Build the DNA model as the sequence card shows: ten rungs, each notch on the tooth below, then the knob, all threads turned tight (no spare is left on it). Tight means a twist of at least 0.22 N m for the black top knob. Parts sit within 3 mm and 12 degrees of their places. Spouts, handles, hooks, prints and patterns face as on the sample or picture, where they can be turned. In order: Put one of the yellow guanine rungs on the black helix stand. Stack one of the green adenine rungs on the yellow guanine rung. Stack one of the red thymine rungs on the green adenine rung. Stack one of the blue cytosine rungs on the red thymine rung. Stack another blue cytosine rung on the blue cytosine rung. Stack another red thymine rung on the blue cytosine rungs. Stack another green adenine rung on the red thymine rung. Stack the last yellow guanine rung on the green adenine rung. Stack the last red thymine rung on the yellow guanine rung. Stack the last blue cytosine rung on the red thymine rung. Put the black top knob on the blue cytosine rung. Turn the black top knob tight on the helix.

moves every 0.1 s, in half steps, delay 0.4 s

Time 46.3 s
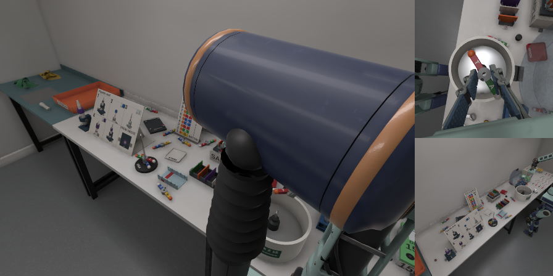C537 R571649378463591520527490596029e554545299

B491539500
B491540499
B491541499
B491541500
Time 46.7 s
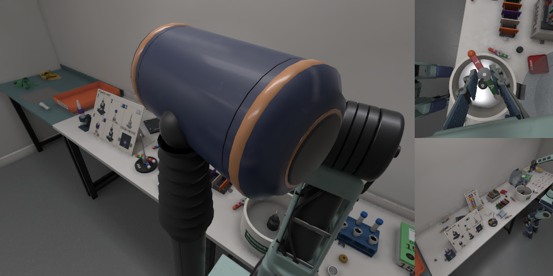C537 R555649386463591520527490596029e539545306

B491541500
B491541500
B492541500
B492541500
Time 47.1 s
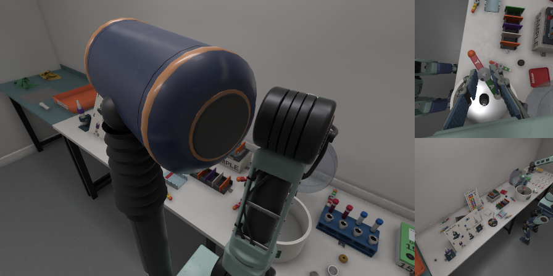C537 R539649393463591520527490596029e523545313

B491541499
B491540499
B491540500
B492540500
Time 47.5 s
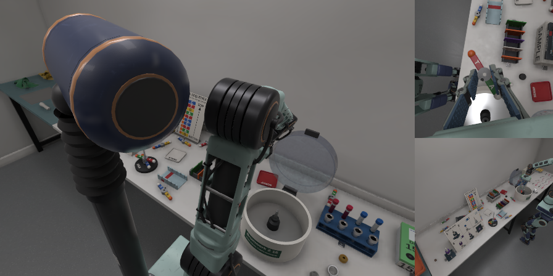C537 R523649401463591520527490596029e506545321

B492539500
B492538500
B492537500
B492537499
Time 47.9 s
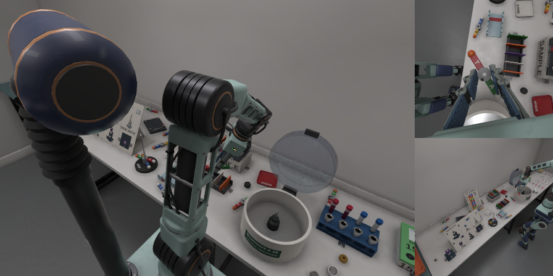C537 R504649410464591520527490596029e490545329

B492536499
B492535500
B492534500
B493534500
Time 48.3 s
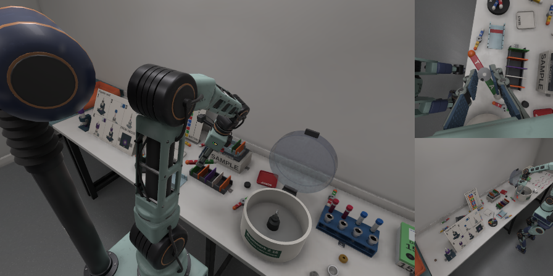C537 R491649416463591520527490596029e475545336

B493532500
B494530500
B494529499
B494528499
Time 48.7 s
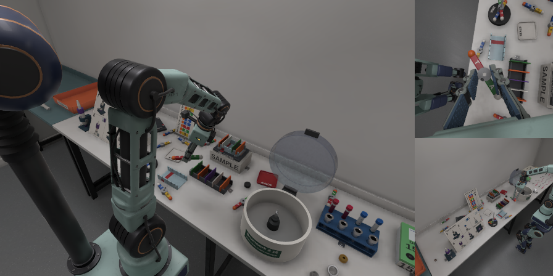C537 R477649422464591520527490596029e461545343

B494526500
B495525500
B495524500
B495522500
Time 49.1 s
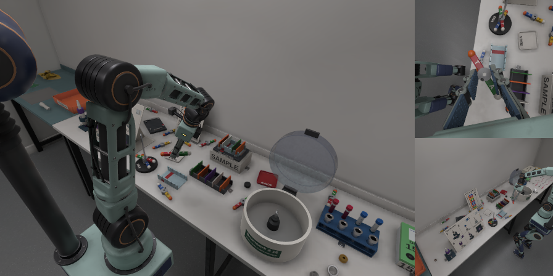C537 R466649428464591520527490596029e449545348

B496520500
B496518500
B496516500
B497514500
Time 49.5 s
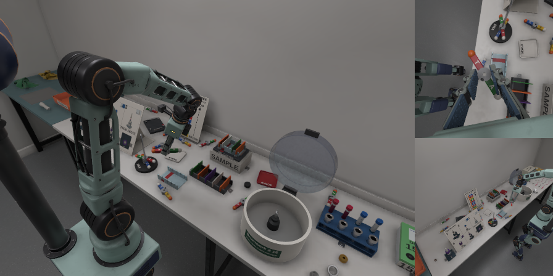C537 R456649432464591520527490596029e439545353

B498513500
B498511500
B498509500
B498507500
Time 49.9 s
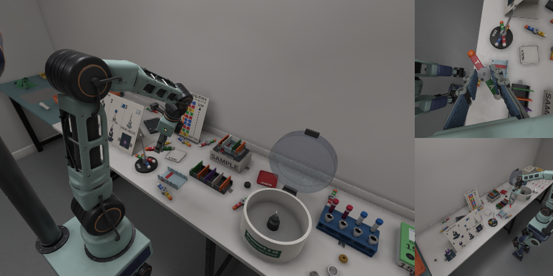C537 R449649436464591520527490596029e433545356

B499505500
B499503500
hold
hold
